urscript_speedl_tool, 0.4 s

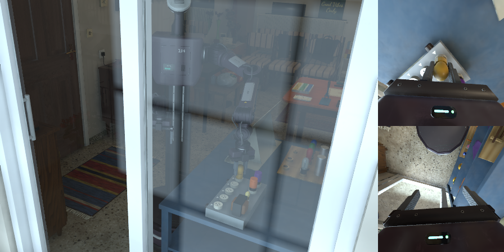R -123 834 1692, 0 100 0, 100 0 -9, 110. L 270 871 1459, 0 100 -1, 96 0 28, 33. Base. Camera 961, 1 40 91, 100 -3 0

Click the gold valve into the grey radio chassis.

speedl(in_tool([-0.004, 0.003, 0.002, 0.00, 0.00, 0.00]), a=5) # right
rq_move(0) # right
speedl(in_tool([-0.006, 0.001, -0.032, 0.00, 0.00, 0.00]), a=5) # left
rq_move(253) # left
set_base([0.000, 0.000, 0.000])
